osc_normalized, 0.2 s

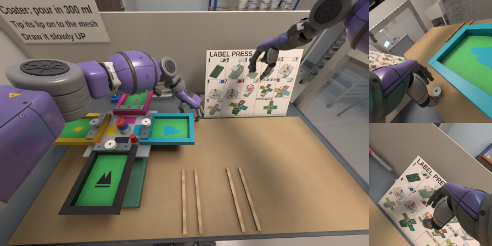R 618 -304 229, 0 0 -100, 97 25 0, 39, tips 15 20 124, 24 73 125, 6 74 125, -10 40 66. L 553 -46 59, 0 0 -100, 31 95 0, 43, tips 15 -18 124, 24 -76 125, 6 -75 125, -10 -40 66. Base. Head -3 50. Camera 177 -3 464, 65 -3 -76, -4 -100 0

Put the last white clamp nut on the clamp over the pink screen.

[0.000, 0.000, 0.000, 0.000, 0.000, 0.000, 0.18, 0.000, 0.000, 0.000, 0.000, 0.000, 0.000, 0.000, 0.000, 0.000, 0.000, 0.000, 0.000, -0.004, 0.000, -0.077, 0.000, 0.000, 0.000, 0.10, 0.000, 0.000, 0.000, 0.000, 0.000, 0.000, 0.000, 0.000, 0.000, 0.000, 0.000, 0.000, 0.000, 0.000, 0.000, 0.000, 0.000]
